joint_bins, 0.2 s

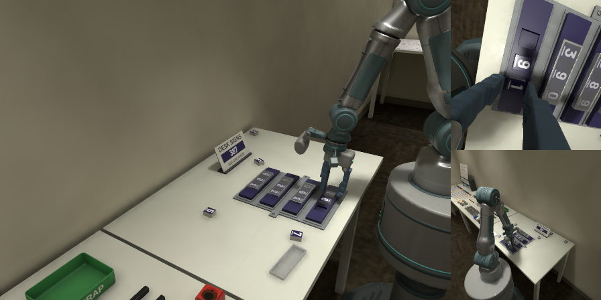R joints -30 17 144 2 14 115, 325 174 40, 8 5 -100, 99 7 8, 40. Torso joints 75. Base. Camera -28 1178 678, 54 -72 -44, -80 -60 -1

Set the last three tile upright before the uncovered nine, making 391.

136 120 117 122 146 134 115 128 128 128 128
